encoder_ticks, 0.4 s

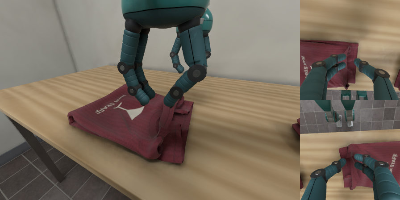R joints 108 22 -72 105 92 -91 16, 325 92 146, 0 0 -100, -1 100 0, 19, tips 0 -18 145, 12 18 146, -12 18 146. L joints 103 43 -75 79 -85 89 -32, 550 84 144, -1 -1 -100, 1 -100 1, 19, tips 0 18 145, 12 -18 146, -12 -17 146. Torso joints 448. Base. Head 26 29. Camera 187 39 217, 79 38 -48, 43 -90 0
3276,2297,1229,3248,3099,1011,2229,19,0,-18,145,12,18,146,-12,18,146,3224,2541,1194,2947,1080,3059,1687,19,0,18,145,12,-18,146,-12,-17,146,448,0,0,2048,2341,2373

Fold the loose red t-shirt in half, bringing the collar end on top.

3276,2227,1200,3146,3076,1016,2195,3,0,-6,141,12,9,144,-12,8,144,3178,2622,1202,3036,1075,3027,1685,2,0,5,141,12,-8,144,-12,-8,144,448,0,0,2048,2341,2373
